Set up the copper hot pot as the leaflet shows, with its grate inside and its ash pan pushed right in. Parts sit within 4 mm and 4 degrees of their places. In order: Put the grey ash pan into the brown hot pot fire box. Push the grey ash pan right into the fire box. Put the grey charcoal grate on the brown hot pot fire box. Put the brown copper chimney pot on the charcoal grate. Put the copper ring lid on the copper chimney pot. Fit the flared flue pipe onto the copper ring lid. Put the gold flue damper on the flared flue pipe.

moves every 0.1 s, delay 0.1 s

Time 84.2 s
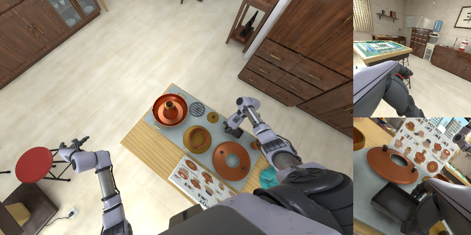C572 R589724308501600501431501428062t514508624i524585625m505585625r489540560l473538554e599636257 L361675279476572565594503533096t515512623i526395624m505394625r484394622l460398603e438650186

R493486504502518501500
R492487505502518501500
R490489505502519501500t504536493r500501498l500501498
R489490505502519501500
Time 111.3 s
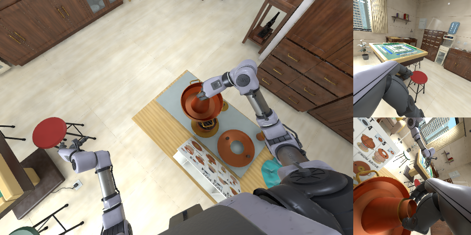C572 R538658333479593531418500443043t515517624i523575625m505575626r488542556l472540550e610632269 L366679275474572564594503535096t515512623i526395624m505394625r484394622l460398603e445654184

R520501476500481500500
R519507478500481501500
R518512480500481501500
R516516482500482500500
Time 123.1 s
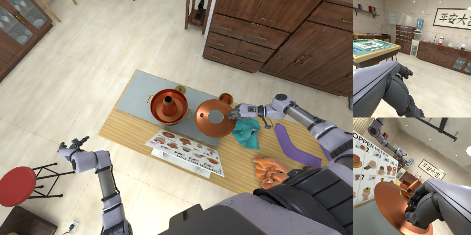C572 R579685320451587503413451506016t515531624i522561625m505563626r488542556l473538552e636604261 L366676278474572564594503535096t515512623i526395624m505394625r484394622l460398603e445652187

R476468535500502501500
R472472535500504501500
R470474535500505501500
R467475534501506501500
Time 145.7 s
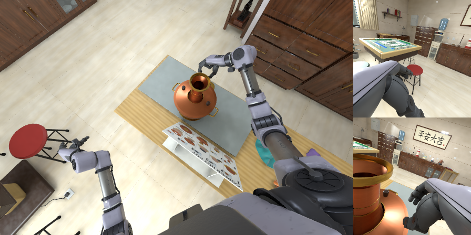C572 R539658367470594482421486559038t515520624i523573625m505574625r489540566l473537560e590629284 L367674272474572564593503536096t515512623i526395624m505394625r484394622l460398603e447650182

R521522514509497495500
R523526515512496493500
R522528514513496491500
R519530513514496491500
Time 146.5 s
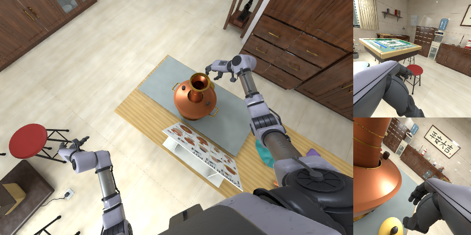C572 R555681379490599514411485544038t515520624i523573625m505574625r489540566l473537560e588630284 L368674272474572564593503536096t515512623i526395624m505394625r484394622l460398603e447650182

R505533502514496491500
R502533500513496492500
R501530499512496492500
R500523499508497495500
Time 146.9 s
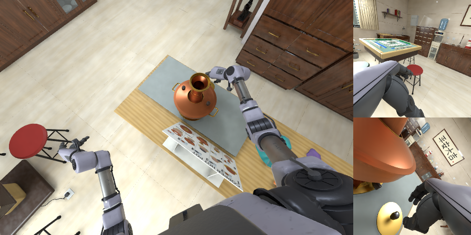C572 R557694380501595532407489536038t515520624i523573625m505574625r489540566l473537560e584634280 L368674272474572564593503536096t515512623i526395624m505394625r484394622l460398603e447650182

R499517500504499497500
R500508501502500499500
R499503500
hold
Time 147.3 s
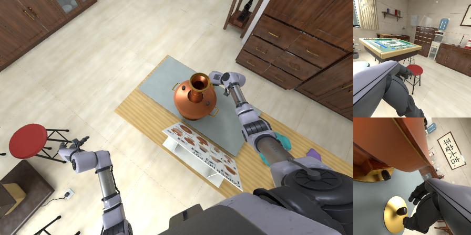C572 R557700381504592538406490533038t515520624i523573625m505574625r489540566l473537560e583635279 L367674272474572564593503536096t515512623i526395624m505394625r484394622l460398603e447650182

hold
R500507500
R500514500t500501500i500498500m500498500
R499517500t500505500i500495500m500495500
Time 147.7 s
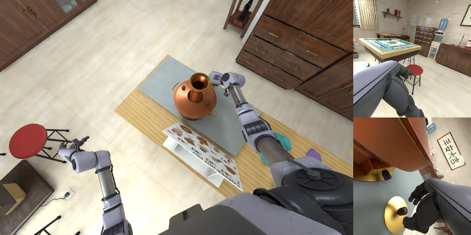C572 R557702380504592538406490533038t515520624i523573625m505574625r489540566l473537560e581635280 L368674272474572564593503536096t515512623i526395624m505394625r484394622l460398603e447650182

R499516501t500508500i499492500m500491500
R500509501499500500500t500510500i499490500m500489500
R500503500t500510500i499489500m500489500
Rt500509501i499494500m500495500
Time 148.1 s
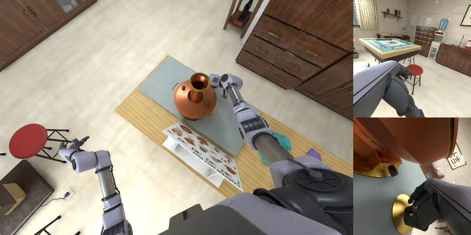C572 R557707381503593538406490533020t515529624i522564626m505564626r489540566l473537560e579634282 L368674272473572564593503536096t515512623i526395624m505394625r484394622l460398603e447650182

Rt500498500m500498500
Rt501504498i500497498m500497498r500500499l500500499
Rt502512495i499493497m500493496r500500497l500500497
R500499500t502519493i499491496m500491495
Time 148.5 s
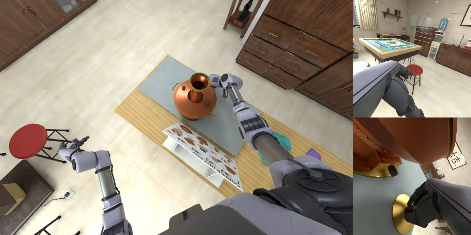C572 R557708381504593537406490533014t515530624i522560625m505560625r489540565l473537559e579634282 L368674272474572564593503536096t515512623i526395624m505394625r484394622l460398603e447650182

R500493500i499492497r500500497
R500486501i499491497m500491497r500500497l500500498
R502473502l500500498
R504460503501499500500r500500497l500500498
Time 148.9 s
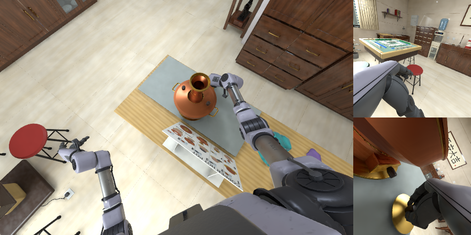C572 R557704381504593537406490533012t515532623i522559625m505559625r489540561l473537556e582635280 L368674272474572564593503536096t515512623i526395624m505394625r484394622l460398603e447650182

R503450502501497500500r500501497l500500498
R500448499501496501500
R497445496502494501500r500501498l500501498
R496446493502492501500
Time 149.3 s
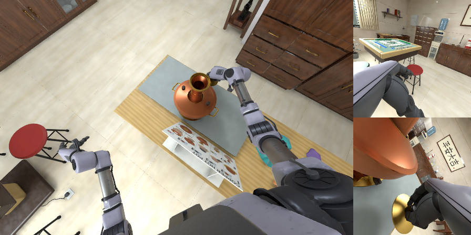C572 R557683381502592539405489529012t515532623i522559625m505559625r488541558l473537554e591634277 L367674272474572564593503535096t515512623i526395624m505394625r484394622l460398603e447650182

R493446491502490501500r500501498l500501498
R492448490502489501500
R490447488503489501500
R489447487503488502500r500501499l500501499
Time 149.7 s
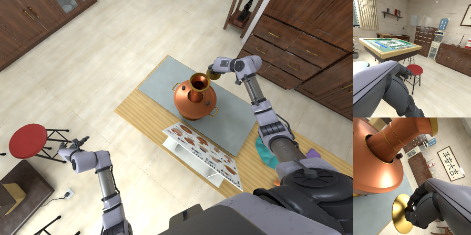C572 R555663377496591542402488517012t515532623i522559625m505559625r488542556l473539552e598630277 L368674272474572564593503535096t515512623i526395624m505394625r484394622l460398603e447650182

R488450485503488502500
R486449483503487502500
R484451480503486501500
R482454478503486501500
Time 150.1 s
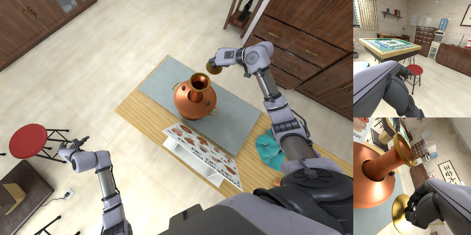C572 R548639369486588545401486497012t515532623i522559625m505559625r488543555l472539551e609621280 L368674272474572564593503535096t515512623i526395624m505394625r484394622l460398603e447650182

R479458473503485502500
R477466468503485502500
R474475463504484502500
R472485459504484502500
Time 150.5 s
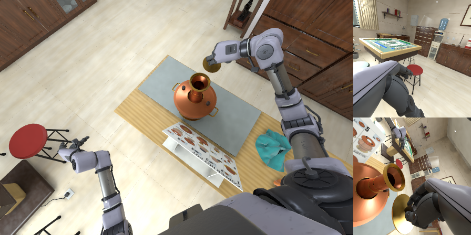C572 R541625359477586545404485478012t515532623i522559625m505559625r488543555l472539551e613617281 L368674272474572564593503536096t515512623i526395624m505394625r484394622l460398603e447650182

R474496460503486502500
R476505464503488502500
R483510476502492501500
R491509488
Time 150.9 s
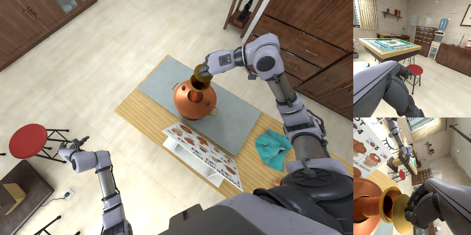C572 R529623341465583544411486457012t515532623i522559625m505559625r488543555l472539551e613620277 L368674272474572564593503536096t515512623i526395624m505394625r484394622l460398603e447650182

R497505496
R499502499
hold
hold
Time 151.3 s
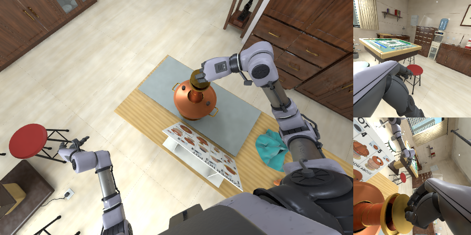C572 R527625339465583544411486456012t515532623i522559625m505559625r488543555l472539551e612622276 L368674272474572564593503536096t515512623i526395624m505394625r484394622l460398603e447650182

R501504501499499501500
R501508501
R501509500
R501506499
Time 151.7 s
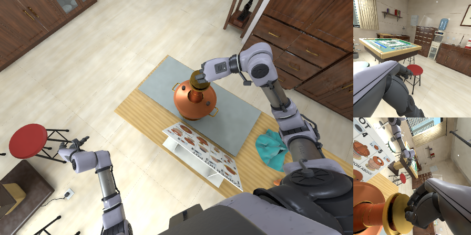C572 R527627339463583543412484455012t515532623i522559625m505559625r488543555l472539551e612622275 L368674272474572564593503536096t515512623i526395624m505394625r484394622l460398603e447650182

R502504498t500517494l500501500
R503502498500500499500
R501502499496500496500
R498504502492500494500t501513496i500493498m500493497
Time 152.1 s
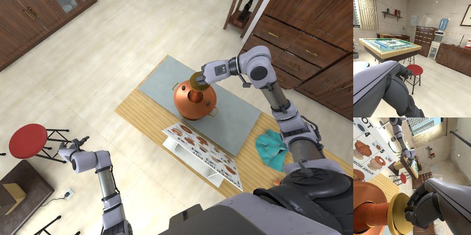C572 R528629338464583543412485455012t515532623i522559625m505559625r488543555l472540551e613622274 L368674272474572564593503536096t515512623i526395624m505394625r484394622l460398603e447650182

R496505505489500492500t501504499i500498499m500497499
R496504506489500491500t501500500i500501500m500501500
R497502504493500494500t500499500
Ri500501500
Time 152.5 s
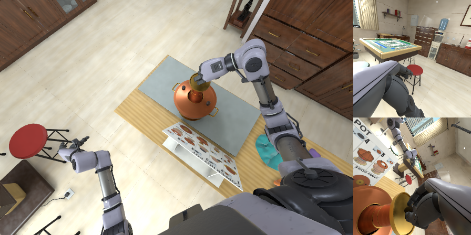C572 R527631340474592530410489457015t515531624i522560625m505560626r488543555l472540551e597628280 L368674272473572564593503536096t515512623i526395624m505394625r484394622l460398603e447650182

Rt500499500i500501500m500501500
Rt500497500i500503500m500503500
Rt500493500i501508500m500509499r500499503l500499502
Rt500490500i501511500m500512499r500499505l501498505
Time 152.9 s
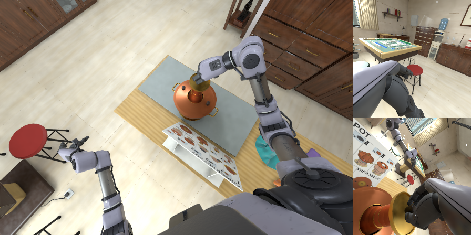C572 R527631340475592529410489457019t515529624i522563625m505563626r488543555l472540551e597629281 L368674272474572564593503536096t515512623i526395624m505394625r484394622l460398603e447650182

Rr500499505l501497506
Rt500496500m500505500r500499505l500498506
R500495500r500499505
R500489500r500499505
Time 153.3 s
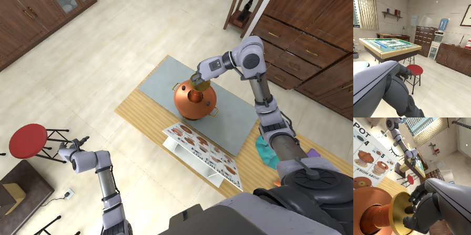C572 R527631340475592529410489457038t515520624i523573625m505574625r489541562l473537558e597628281 L368674272474572564593503536096t515512623i526395624m505394625r484394622l460398603e447650182

R502482501l500500501
R506477503500501500500
R517478509500504499500
R529483516500508499500
